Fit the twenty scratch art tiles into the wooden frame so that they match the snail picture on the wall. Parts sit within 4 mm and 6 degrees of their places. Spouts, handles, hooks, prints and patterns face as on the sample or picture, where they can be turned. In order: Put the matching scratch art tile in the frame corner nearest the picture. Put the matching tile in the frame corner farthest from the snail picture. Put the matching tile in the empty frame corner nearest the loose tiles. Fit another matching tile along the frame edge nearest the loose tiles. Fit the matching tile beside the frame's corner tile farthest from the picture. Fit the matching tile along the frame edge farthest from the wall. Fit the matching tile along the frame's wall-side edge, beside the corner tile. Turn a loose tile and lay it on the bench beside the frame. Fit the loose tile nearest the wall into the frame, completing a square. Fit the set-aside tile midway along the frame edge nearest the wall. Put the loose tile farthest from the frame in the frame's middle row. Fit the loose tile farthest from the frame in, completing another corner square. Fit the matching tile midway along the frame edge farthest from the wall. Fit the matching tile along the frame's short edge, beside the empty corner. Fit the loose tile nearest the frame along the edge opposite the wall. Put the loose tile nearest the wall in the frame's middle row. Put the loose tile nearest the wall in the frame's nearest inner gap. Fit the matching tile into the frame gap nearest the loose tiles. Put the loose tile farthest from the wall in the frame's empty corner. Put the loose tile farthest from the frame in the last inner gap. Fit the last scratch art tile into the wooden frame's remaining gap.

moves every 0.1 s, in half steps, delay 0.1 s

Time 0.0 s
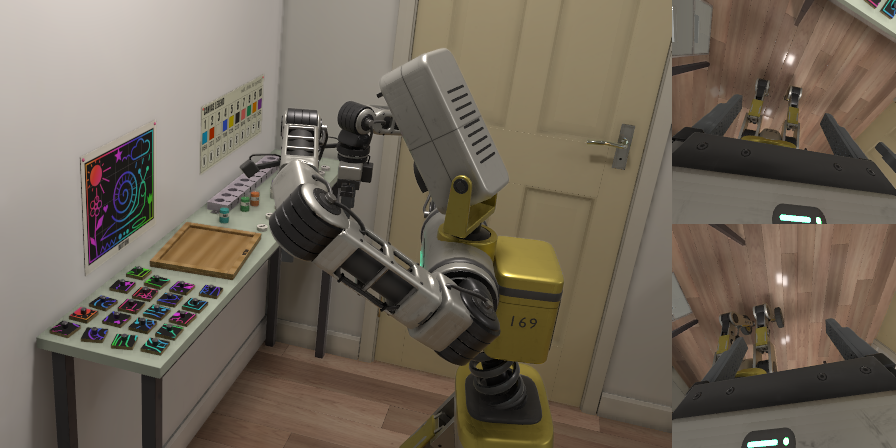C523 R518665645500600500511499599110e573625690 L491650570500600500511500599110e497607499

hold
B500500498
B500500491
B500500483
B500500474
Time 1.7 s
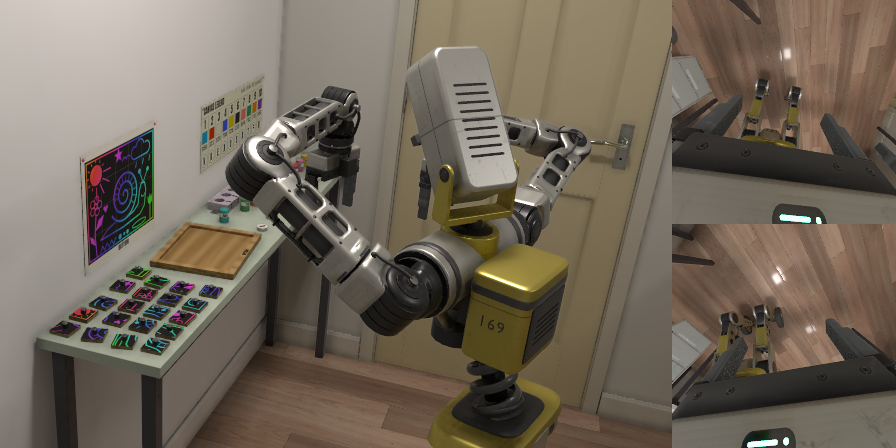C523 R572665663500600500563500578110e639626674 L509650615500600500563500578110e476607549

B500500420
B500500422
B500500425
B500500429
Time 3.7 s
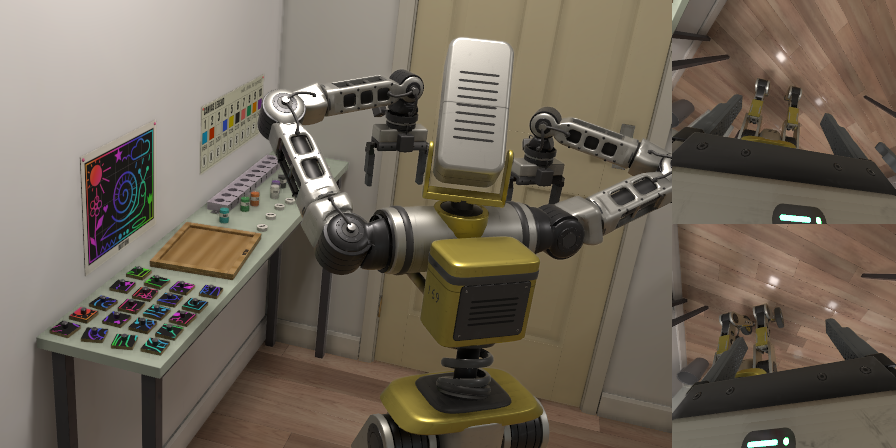C523 R621665670501600500595500530110e685625636 L542650664500600500595500530110e481607627

B516500500
B507500505
B511500515
B524501529
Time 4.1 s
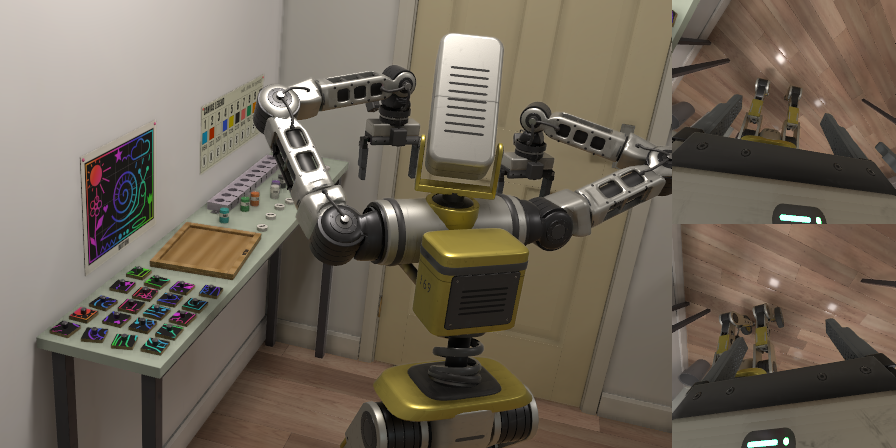C523 R619665677500600500595500531110e682625646 L539650670500600500595500531110e477607637

R497502506 B538502542
L494502504 B548502553
R496500502 B555503562
B561503568
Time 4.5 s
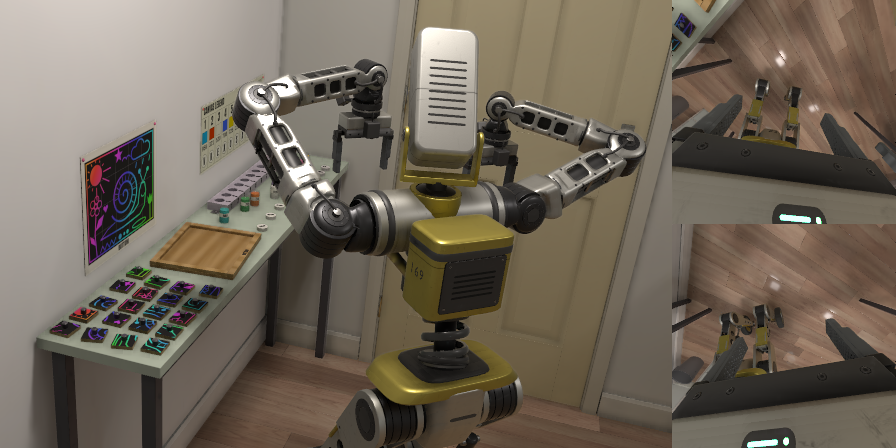C523 R599665700500600500590500544110e669625672 L522650682500600500590500544110e467607639

B564504571
B564504572
L500500498 B561504569
B556504564
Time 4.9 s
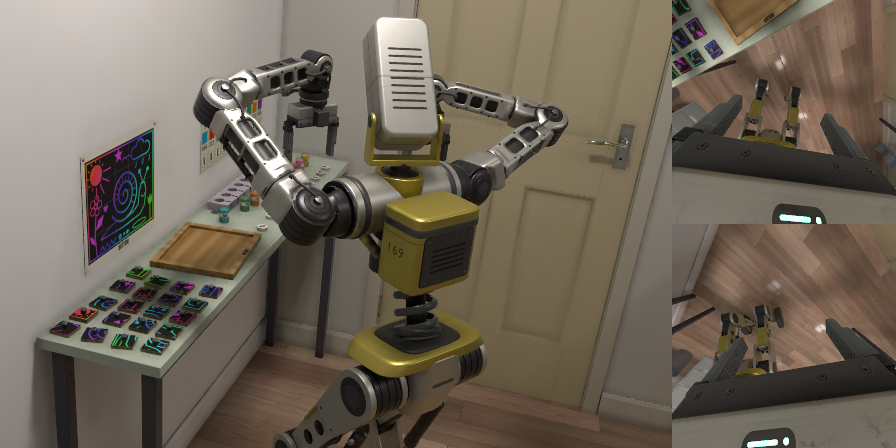C523 R563665730501600500578500562110e638625717 L491650696500600500578500562110e448607641

B550503556
B541502546
R503500499 B530501534
B518501521
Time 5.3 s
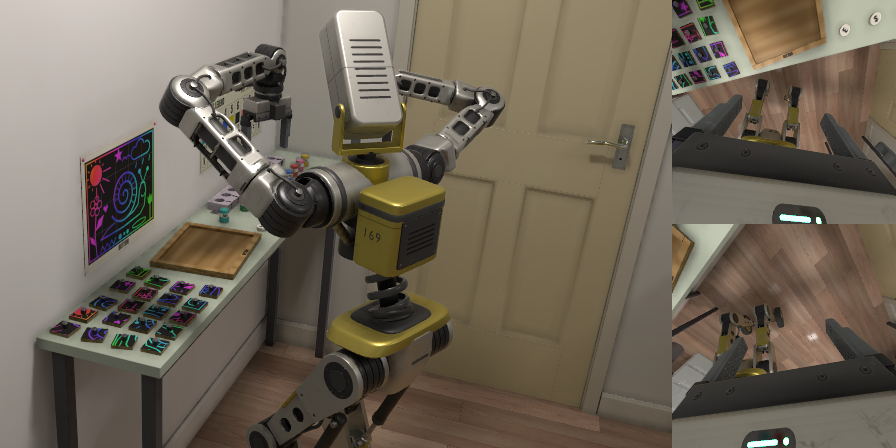C523 R533665746501600500567499574110e606625748 L467650701500600500567500574110e432607640

hold
R505498498 L504498500
hold
R500500500
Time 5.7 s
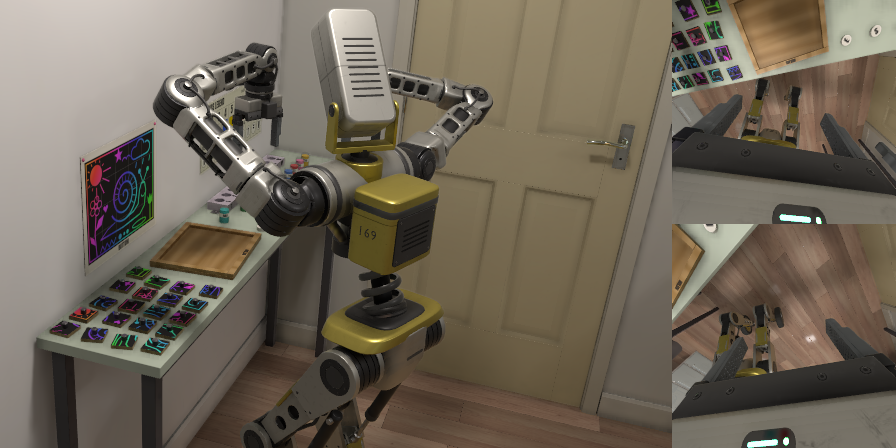C523 R529665747500600500565500576110e599625754 L464650701500600500566500576110e428607640

L497502501
hold
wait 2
E503501
E520506
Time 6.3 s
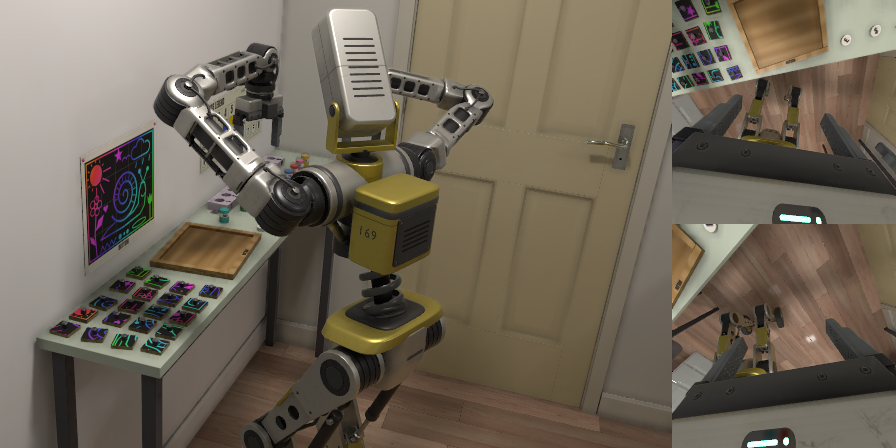C523 R529665748501600500565500576110e599625754 L464650701500600500566500576110e429607640

E549515
E583525
E611533
E625537
